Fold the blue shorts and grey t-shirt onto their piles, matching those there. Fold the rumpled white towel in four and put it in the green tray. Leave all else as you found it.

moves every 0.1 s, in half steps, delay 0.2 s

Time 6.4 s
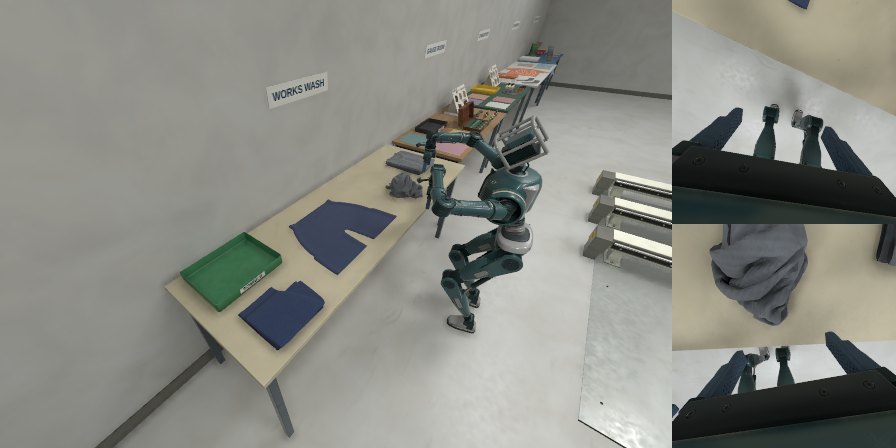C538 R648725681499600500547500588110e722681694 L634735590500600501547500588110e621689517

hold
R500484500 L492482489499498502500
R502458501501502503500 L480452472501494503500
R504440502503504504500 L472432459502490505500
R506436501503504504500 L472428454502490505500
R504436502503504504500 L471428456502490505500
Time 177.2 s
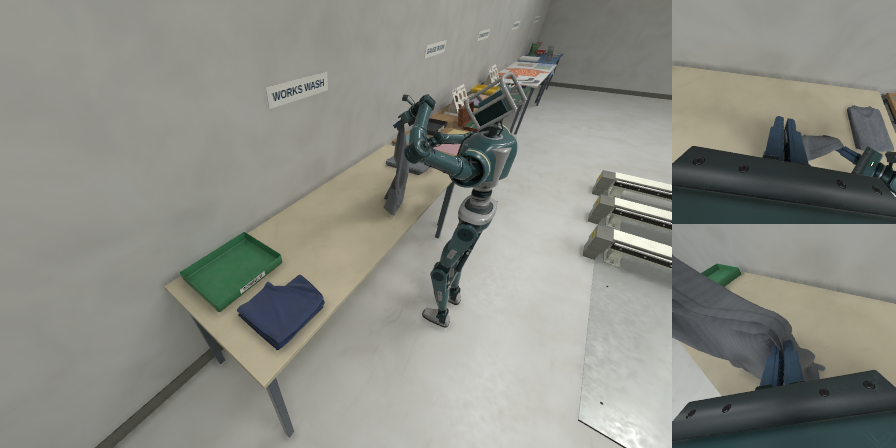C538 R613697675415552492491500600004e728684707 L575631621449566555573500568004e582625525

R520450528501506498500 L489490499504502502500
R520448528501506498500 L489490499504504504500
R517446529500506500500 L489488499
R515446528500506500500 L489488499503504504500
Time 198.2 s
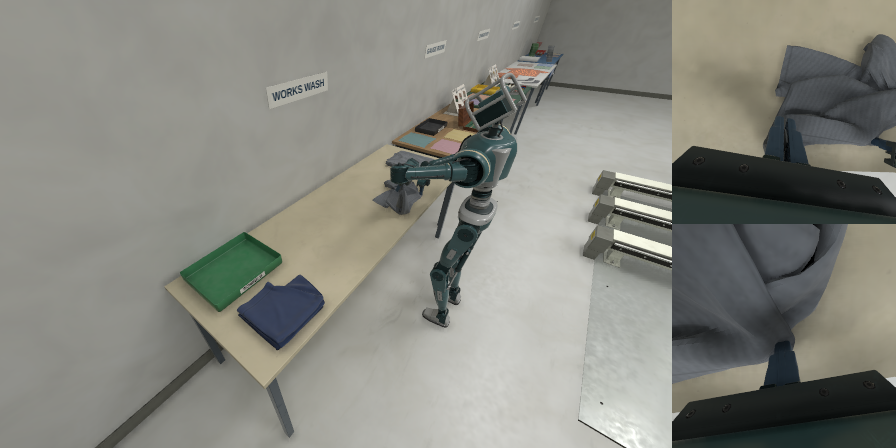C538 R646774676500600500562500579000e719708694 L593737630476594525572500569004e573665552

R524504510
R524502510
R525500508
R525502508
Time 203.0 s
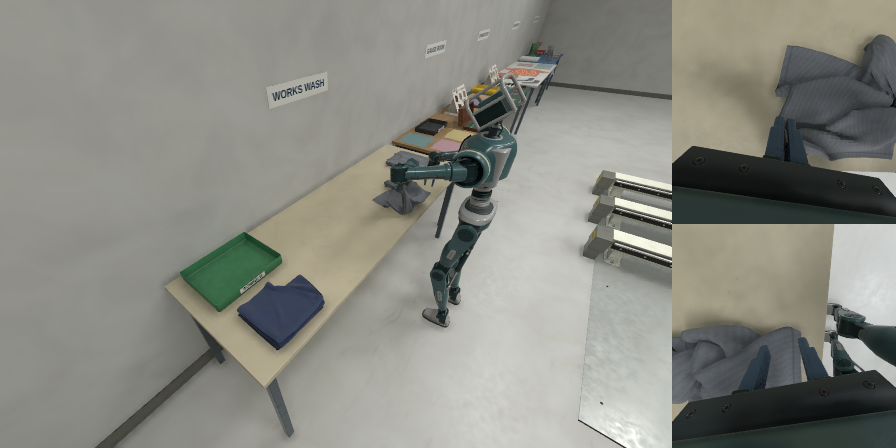C538 R660761684500600501588500452040e734705695 L593737630476594525572500569004e573665552

R505540494500516500497
R506542492500516500500
R505538494499514502500
R506524496
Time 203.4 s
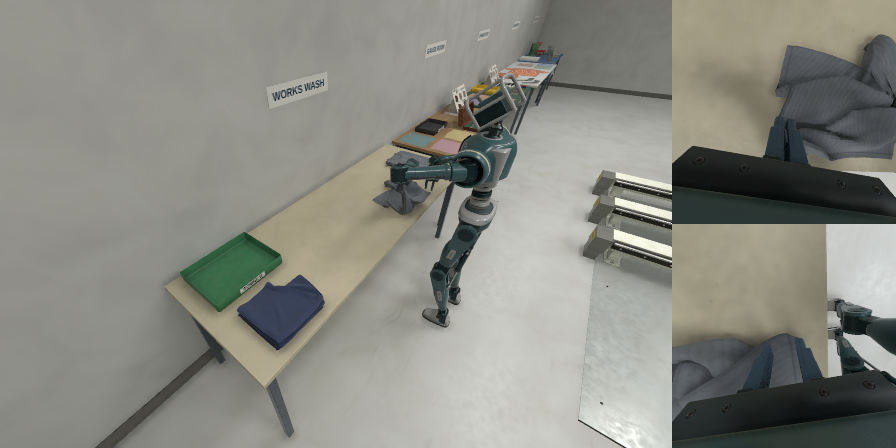C538 R662771683501600500581500441032e736708692 L593737630476594525572500569004e573665552

R503508499500502500500
hold
hold
hold
R500502500
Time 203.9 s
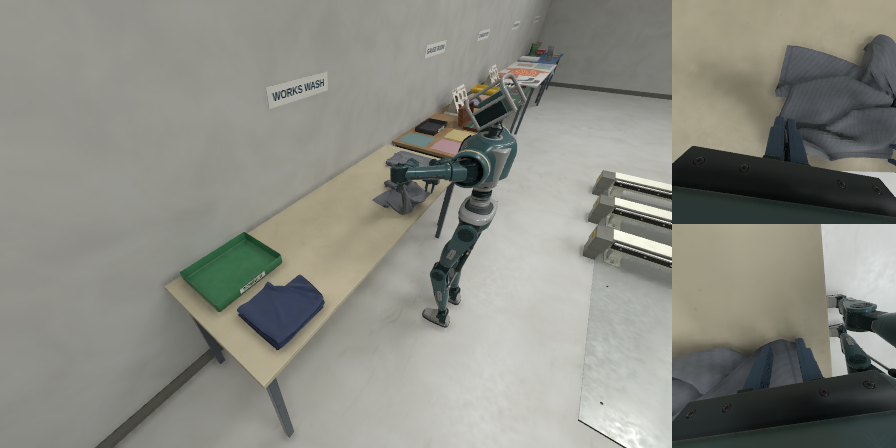C538 R662774683500600500579500438032e736709691 L593737630476594525572500569004e573665552

R500504500
R500506500
R500508500
R500508500
R500506500
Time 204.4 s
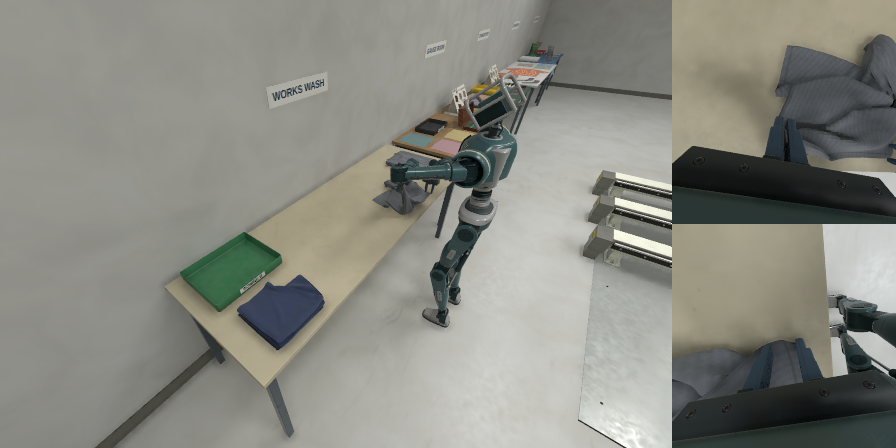C538 R662775683500600500579500438032e736709691 L593737630476594525572500569004e573665552

R501506498
R501508498500500500493
hold
hold
R503506499
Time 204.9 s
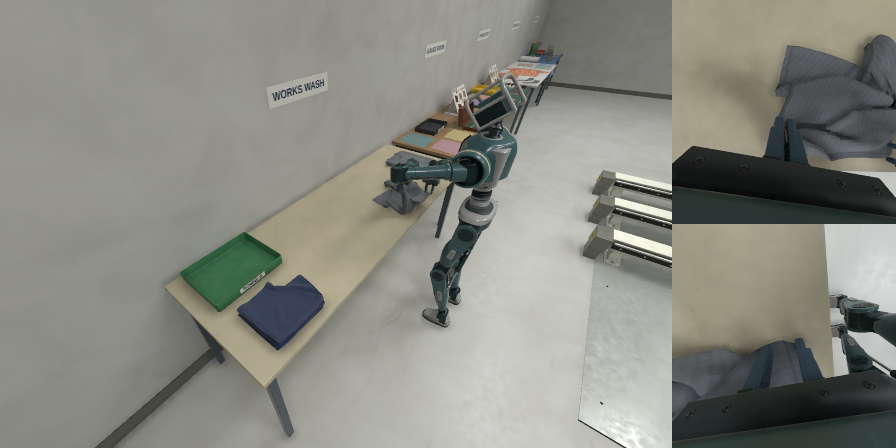C538 R662775683500600500579500438031e736709690 L593737630476594525572500569004e573665552

R503506499498500499495
hold
R503506499501500498493
hold
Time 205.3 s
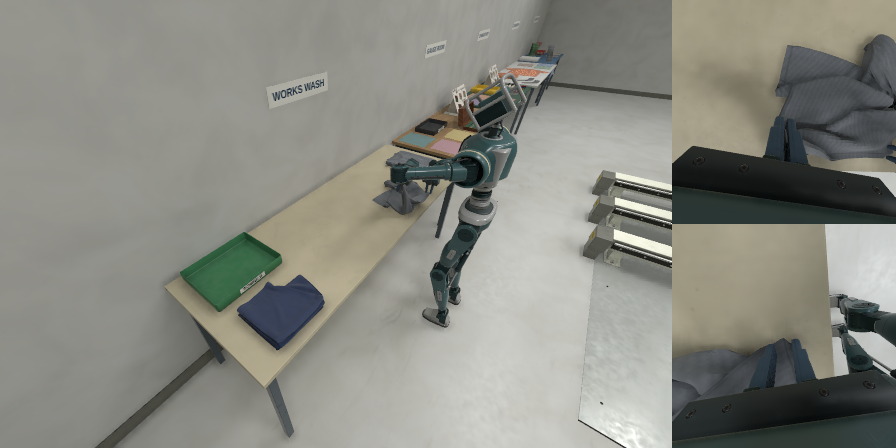C538 R662775683499600500579500439022e736709690 L593737630476594525572500569004e573665552

R503508499499500497495
R503508499498500499500
R503506499498500499496
hold
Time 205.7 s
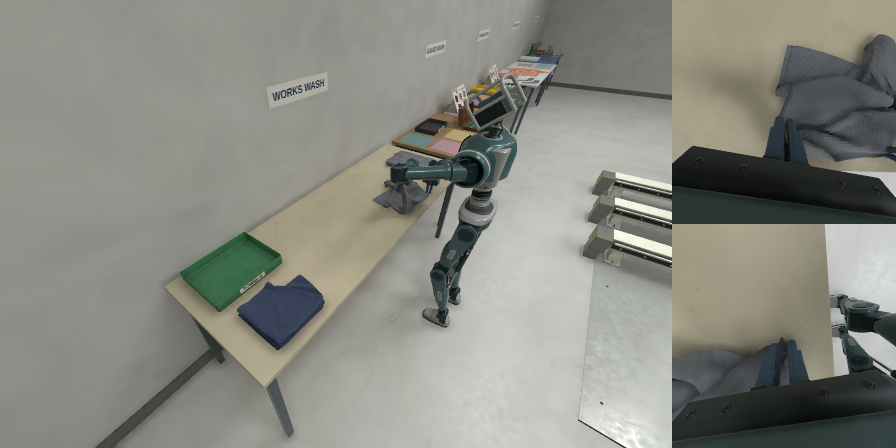C538 R662775683500600500579500438011e736709690 L593737630476594525572500569004e573665552

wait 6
R502508501
hold
hold
R503506499
hold
hold
hold
hold
R502508501
hold
hold
R503506499
hold
hold
hold
R502508501
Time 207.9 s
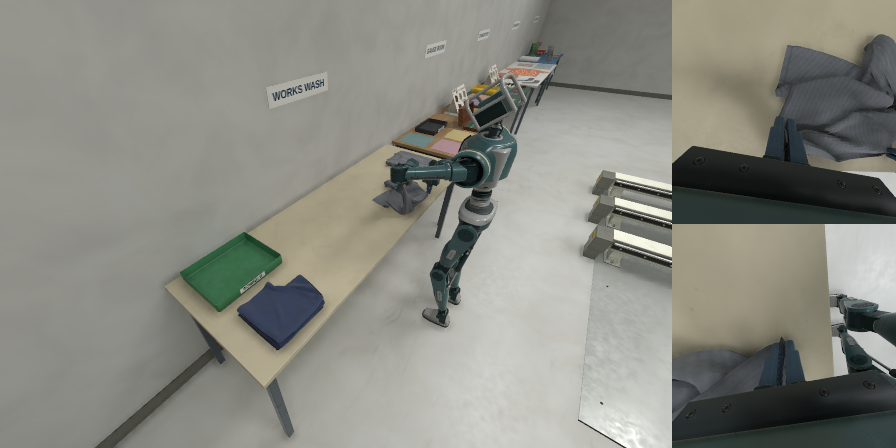C538 R662775683500600500579500439006e736709690 L593737630476594525572500569004e573665552

hold
hold
R503506499
hold
hold
hold
R502508501
hold
hold
R503506499
hold
hold
hold
R502508501
hold
hold
R503506499
hold
hold
hold
R502508501
hold
hold
R503506499
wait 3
R502508501
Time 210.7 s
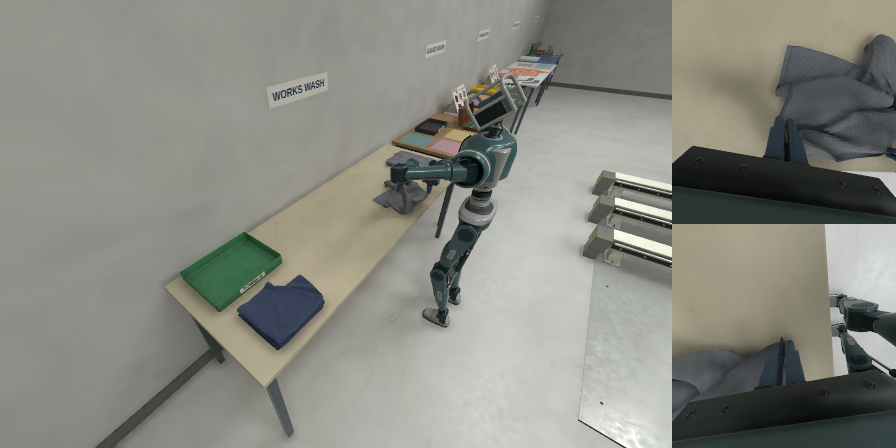C538 R662775683500600500579500439006e736709690 L593737630476594525572500569004e573665552

hold
hold
R503506499
hold
hold
hold
hold
R502508501
hold
hold
R503506499
R503504499
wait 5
R500500500500500500500
hold
R500502500500500500495
hold
R500500500500500500504
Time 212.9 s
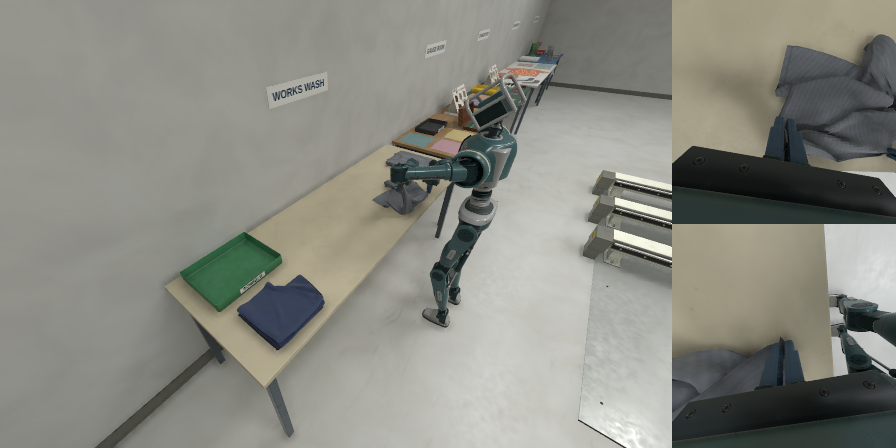C538 R662775683500600500579500439004e736709690 L593737630476594525572500569004e573665552

hold
R500502500500500500495
hold
hold
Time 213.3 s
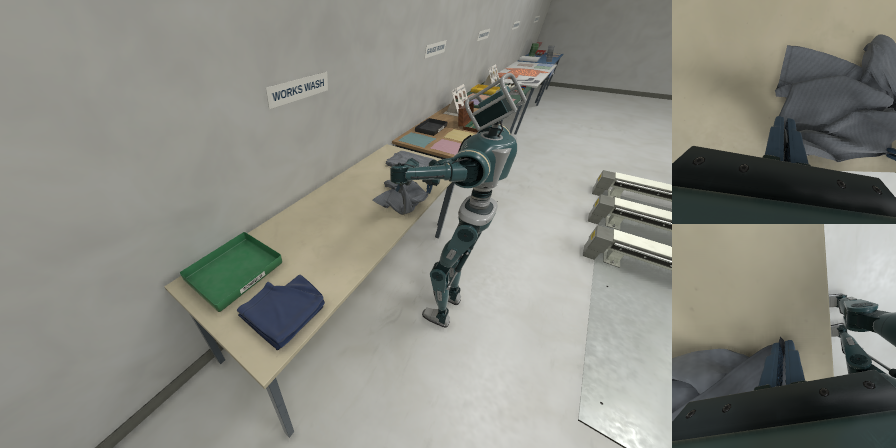C538 R662775683500600500579500439006e736709690 L593737630476594525572500569004e573665552

hold
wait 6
R492472503502500501500 L493486496
R485440503504500502500 L488474492501500503500
R479422505505502503500 L486466488503500504500
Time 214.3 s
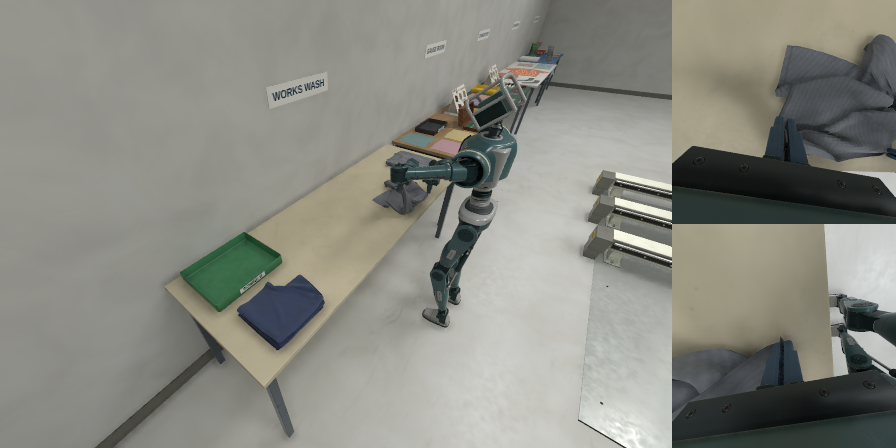C538 R662773683499600500579500439003e736709691 L592736630476594525572500569004e573665551

R478422504504502504500 L486466488
R475422505503500504500 L485462490504500502500
R478424504503500504500 L486462493503500504500
R478424504503500504500 L486460493
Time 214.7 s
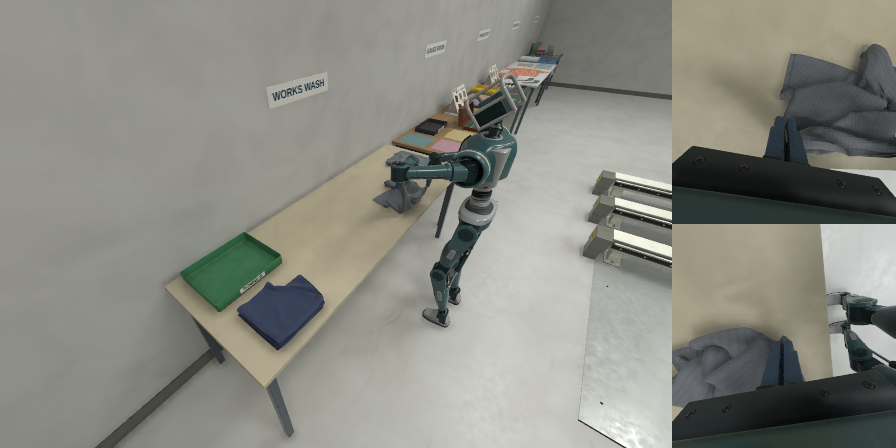C538 R658759683497600503578504438003e734706694 L590729628475593527572500569004e573662548

R478424507504500504500 L486458493501500503500
R478424509504500504500 L484456492504498504500
R478424509504500504500e471468526 L486454493504500504500
R478422509505500507500e474452534 L485450495506500505500
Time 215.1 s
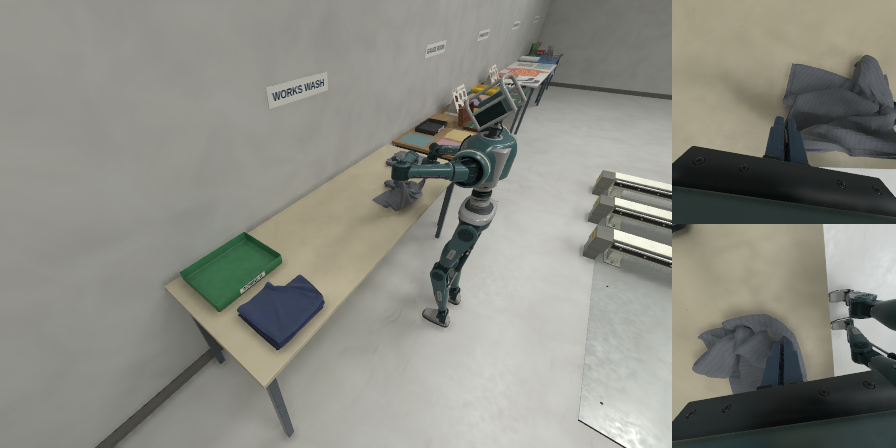C538 R653743685494600506578508438003e729703697 L587720626472592528572501569004e572658543

R478422512507500508500e476442535 L483450494506500505500
R477424511507500508500e477440533 L483448494506502505500
R476424512505500507500e474436529 L482444495508502506500
R474424511505500507500e477438527 L482442495508500506500
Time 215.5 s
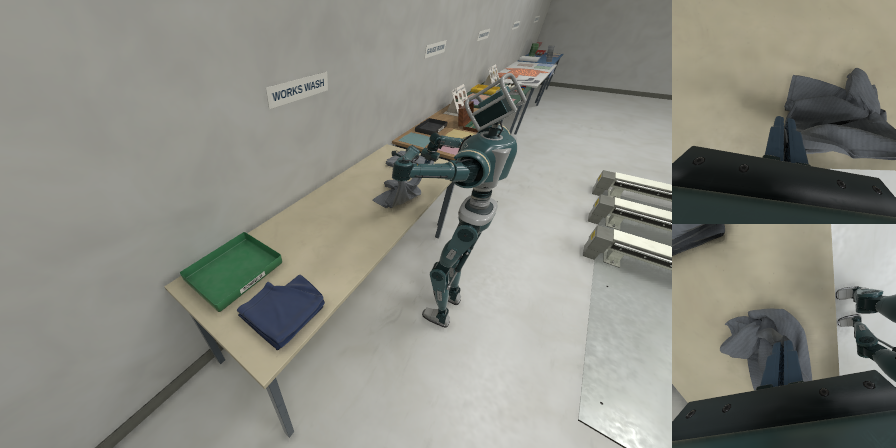C538 R648724687488599511577516439003e722691705 L583708624468589533573500569004e573652537

R476424512507500508500e478438522 L482438495505500507500
R477424511506500510500e482438518 L483438494505502507500
R476422512504500509500e481438515 L484436496506502505500
R474422511505500507500e480444512 L484436496508500506500
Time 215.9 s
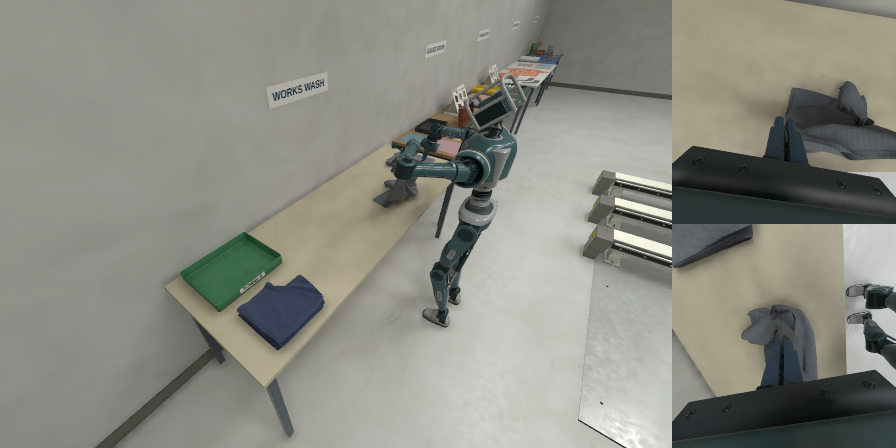C538 R643710689483597515577523440003e718681709 L580697623465586537573500568004e574649533

R475424510507500508500e478444509 L481434497508500506500
R477422511507500508500e483444507 L481434497506502505500
R478422512507500508500e488438505 L483432498506502505500
R478422512507500508500e489436504 L485430499507500508500
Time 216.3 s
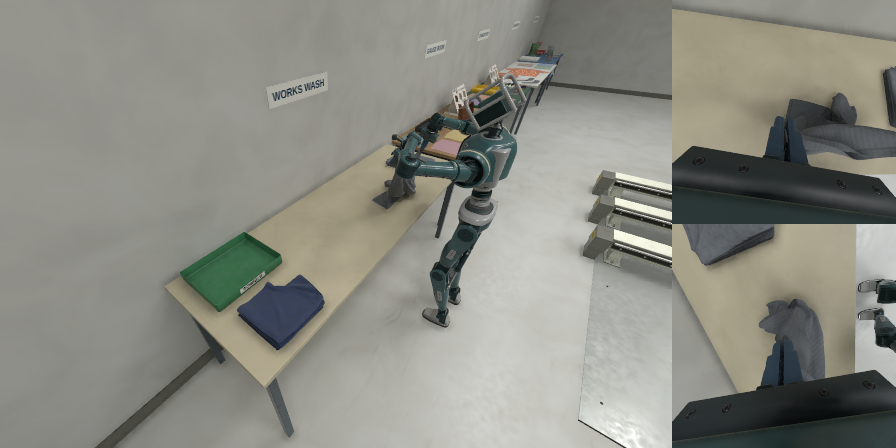C538 R638693691477595519575530441003e714668712 L576684623461582542574500568004e575644529

R479422510506500510500e489442499 L485432499507500508500e504486496
R479422510506500510500e490442497 L483432498506502505500e508480488
R481422511507500508500e491446495 L485432499506502505500
R484420510509500509500e490448493 L485428499510500507500
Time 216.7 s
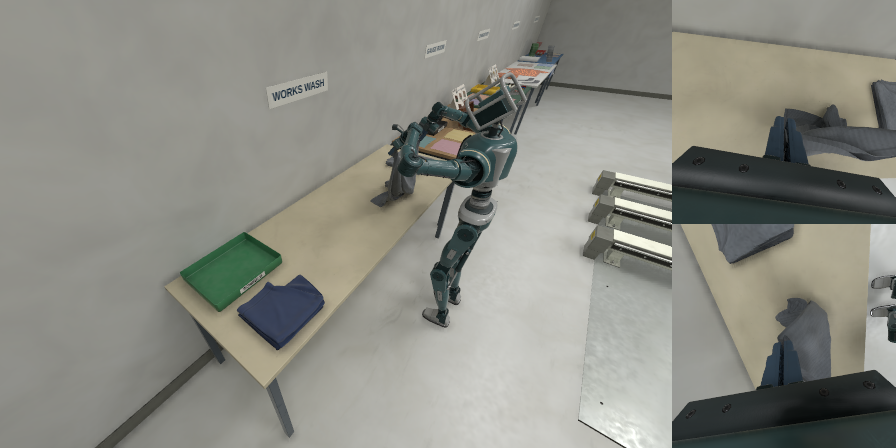C538 R633674694470592524572538443003e711652712 L572667622458577547574500567004e577639525

R485420508508500511500e496446491 L486430502509502509500
R485420508510500512500 L486432502509502509500
R484418510512500513500 L487428503511502510500
R486420511511500514500e494462490 L486428502512502508500
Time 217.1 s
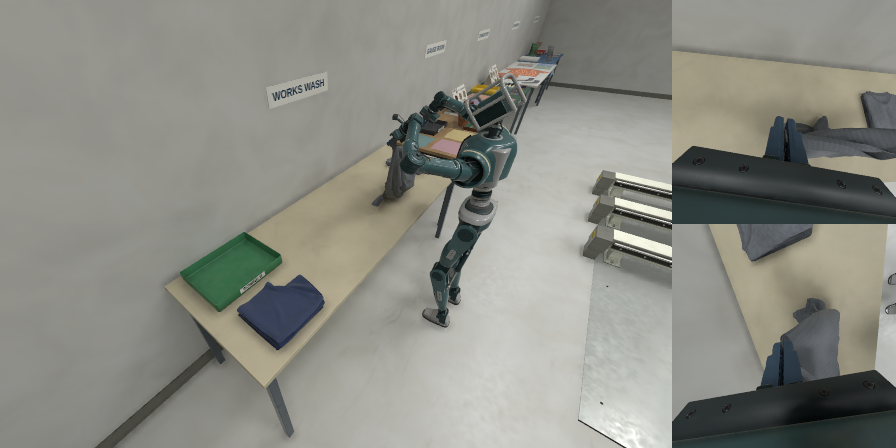C538 R630659695465589528570545445003e710644711 L569654622454572552575500566004e578636524

R486418511511500514500e502452487 L487426503512502508500
R487418509511500514500e501452485 L487426503511502510500
R487418509511500514500 L487424503511502510500
R487420509512500513500 L487426503512502508500
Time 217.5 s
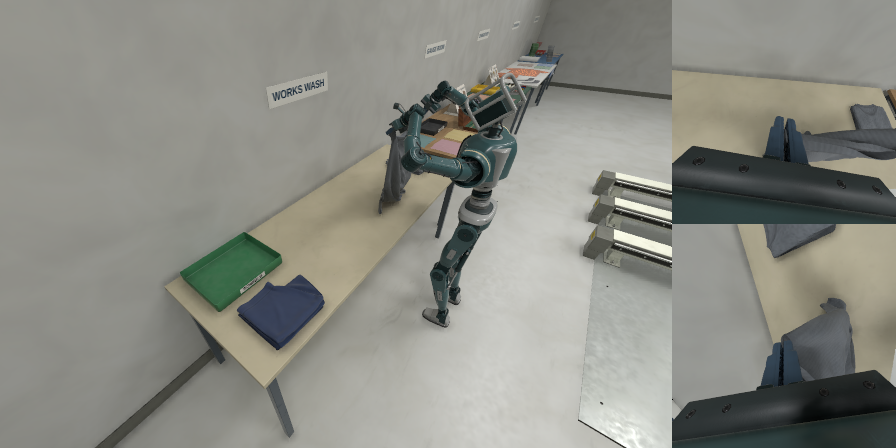C538 R627640697455582536564557449003e709632708 L566637623450564559576500565004e580632523

R487418509512500513500 L487424503512502508500
R489416508511500514500 L487424503511502510500
R489416508511500514500 L487422503512502511500
R489418508511500514500 L489422504512502511500
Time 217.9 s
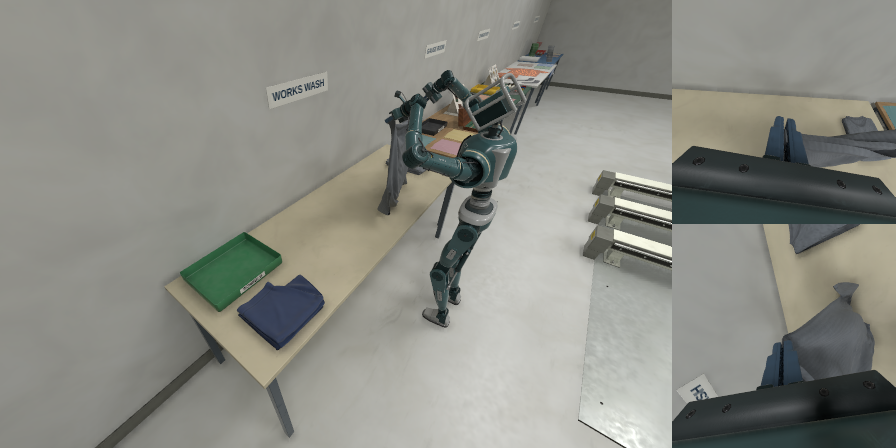C538 R624625699449576541560565453002e707627705 L564623623448557563577500564004e580629524

R489418508512500513500 L489420504511502510500e510474507
R491416509512500513500 L489418504511502510500
R494416508511500514500 L489420504511502510500
R494414508511500514500 L488418505511502510500
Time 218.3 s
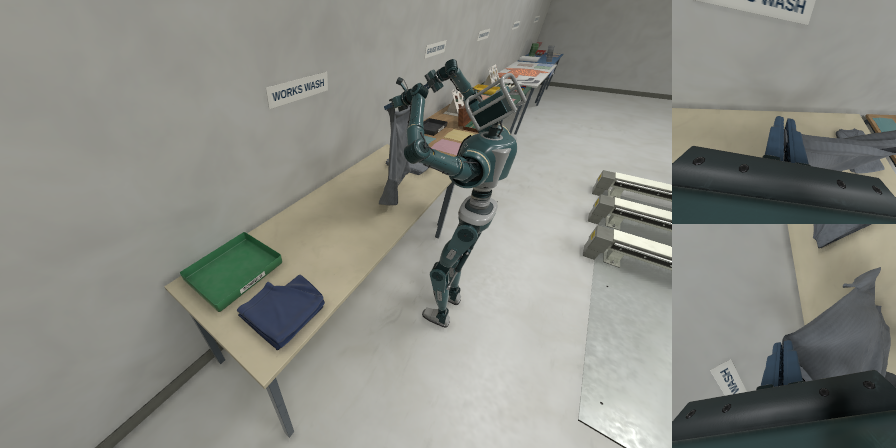C538 R622607701443567546553574459002e705621702 L562606624445548569578500563004e582625526

R494422508511500514500 L491422504512502508500
R496450504 L495450502508502506500
hold
R500498500502500501500
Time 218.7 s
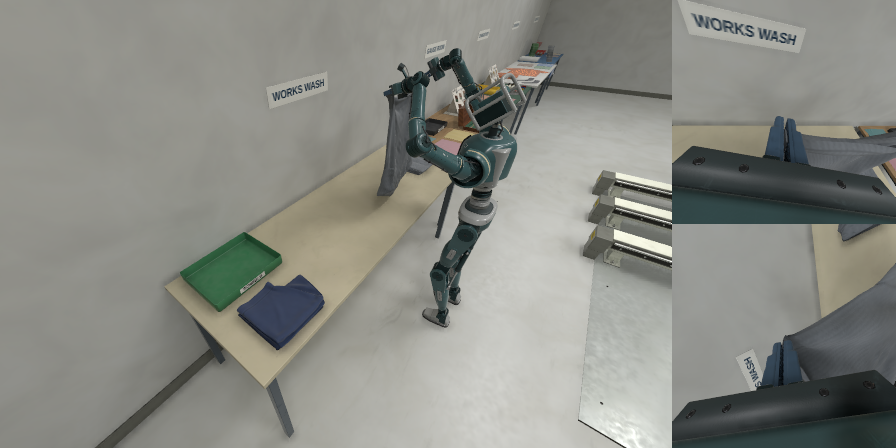C538 R621590702436558551546582464002e702613696 L560589625443538573579500561004e584619530

L499502502
hold
hold
hold
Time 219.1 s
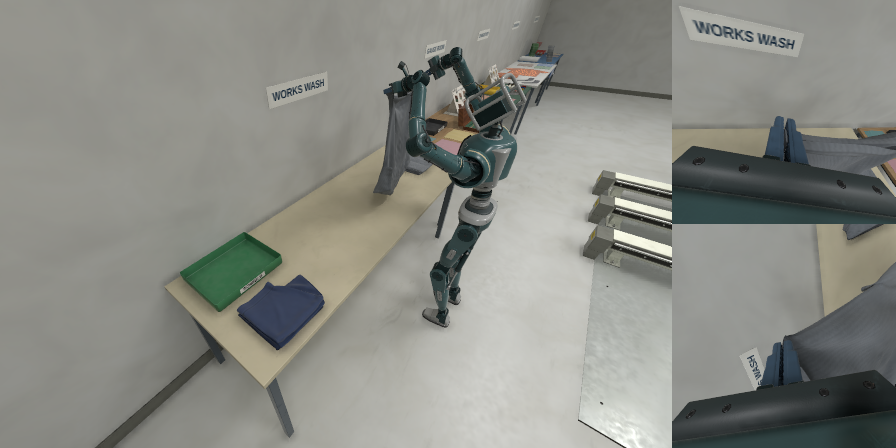C538 R621590702436557551545582465002e703613696 L559589625443538573579501561004e584619530

hold
hold
hold
hold
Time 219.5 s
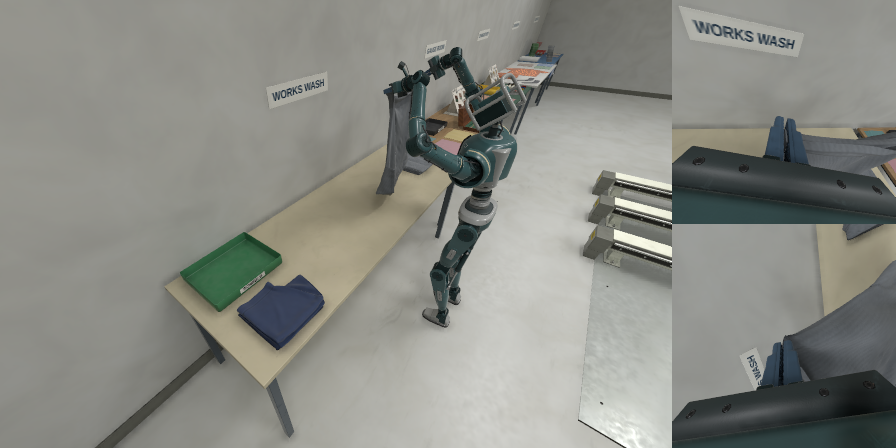C538 R621590702436557551545582465002e703613696 L559589625443538573579501561004e584619530

hold
hold
hold
hold
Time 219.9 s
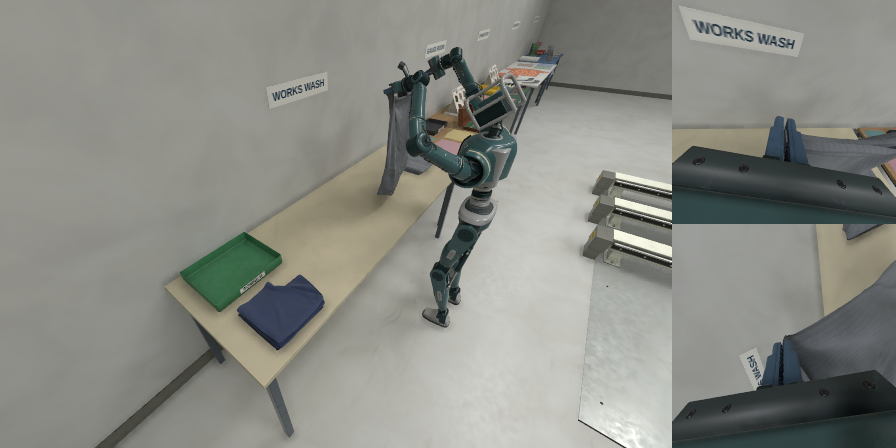C538 R621590702436557551545582465002e703613696 L559589625443538573579501561004e584619530

hold
hold
hold
hold
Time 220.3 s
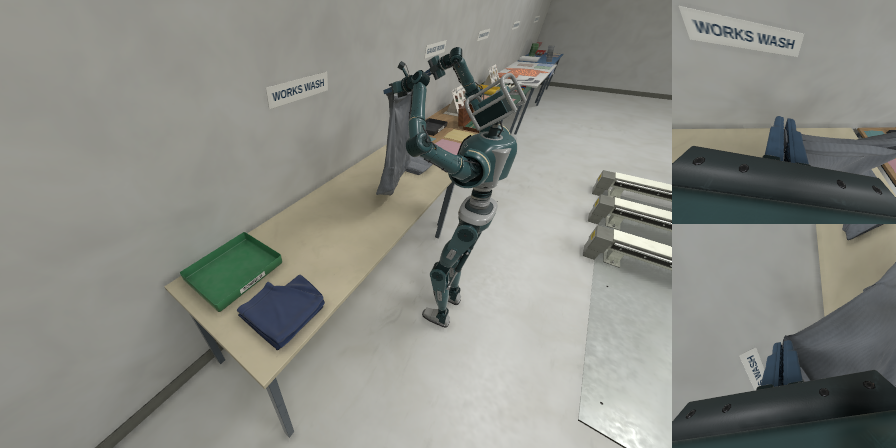C538 R621590702436557551545582465002e703613696 L559589625443538573579500561004e584619530

hold
hold
hold
hold
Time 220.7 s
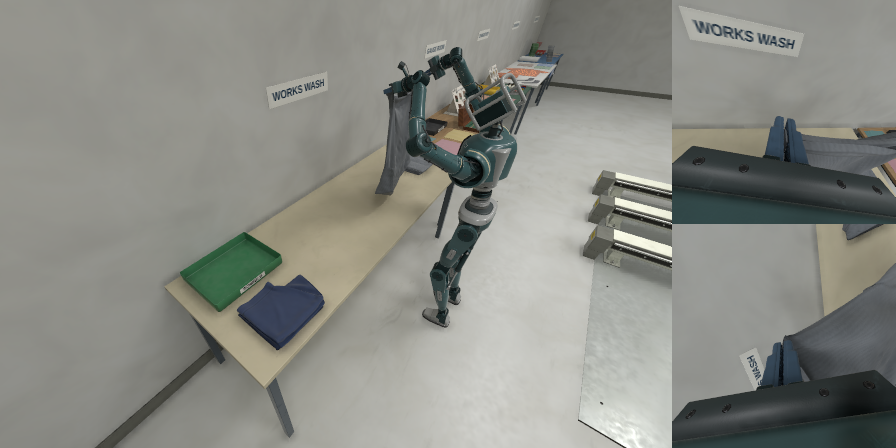C538 R621590702436557551545582465002e703613696 L559589625443538573579500561004e584619530

hold
hold
hold
hold
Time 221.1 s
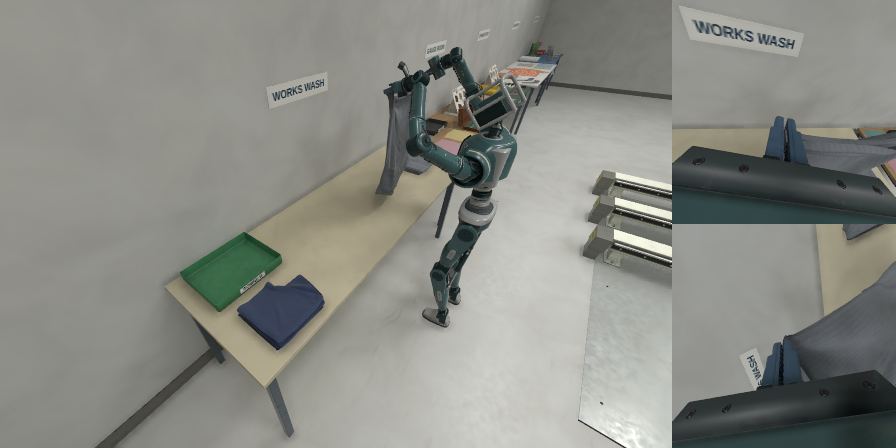C538 R621590702436557551545582465002e703613696 L559589625443538573579500561004e584619530

hold
hold
hold
hold
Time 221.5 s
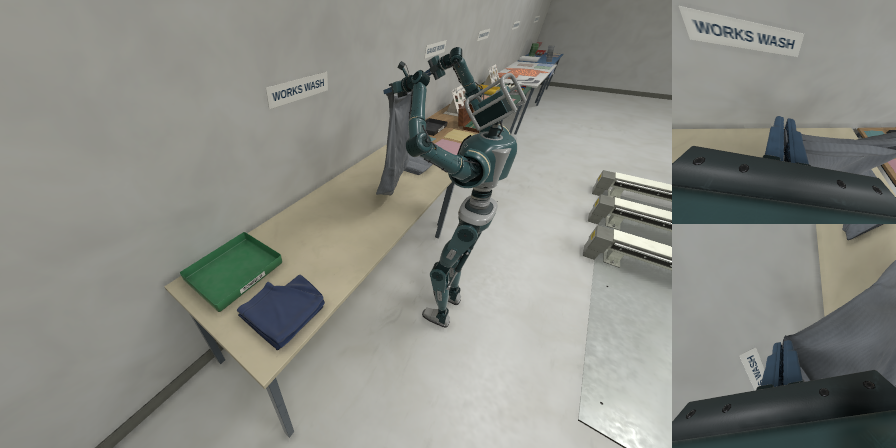C538 R621590702436557551545582465002e703613696 L559589625443538573579500561004e584619530

hold
hold
hold
hold
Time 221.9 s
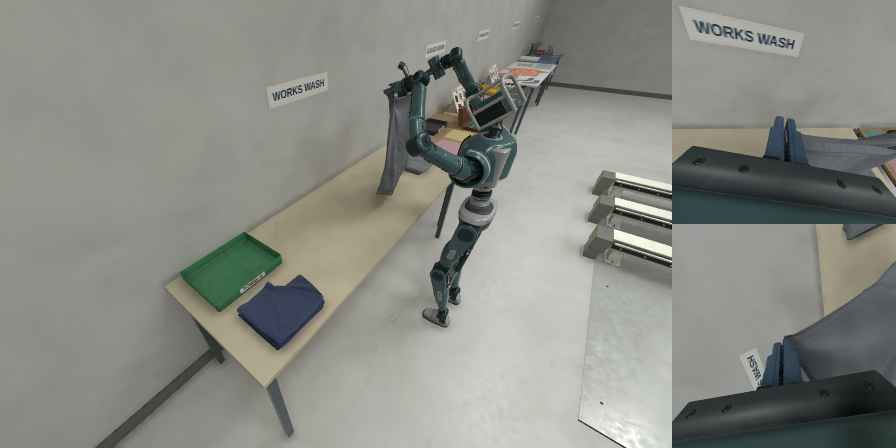C538 R621590702436557551545582465002e703613696 L559589625443538573579500561004e584619530

hold
hold
hold
hold
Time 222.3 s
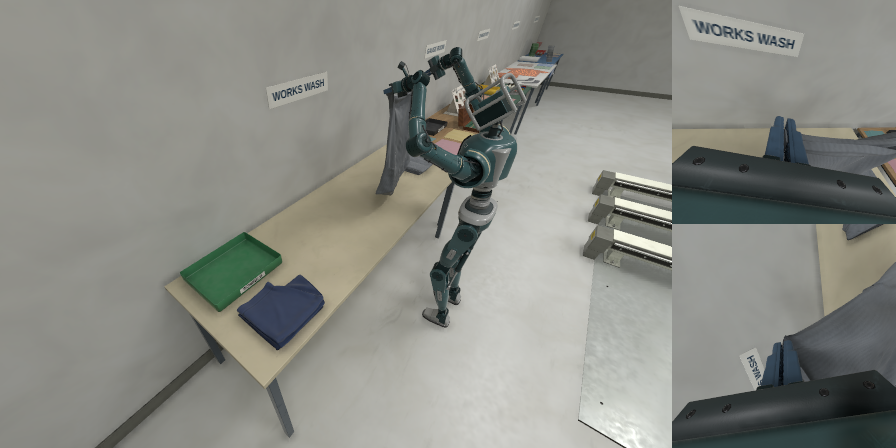C538 R621590702436557551545582465002e703613696 L559589625443538573579501561004e584619530

R500502500 L501500498498502499500
R502508496499500497500 L499508493497506496500
R504514493496500496500 L497516487494512495500
R503518490494500495500 L497520483491516495500
R503518490496500496500 L497518483491516495500
R505518491496500494500 L497520483491516495500
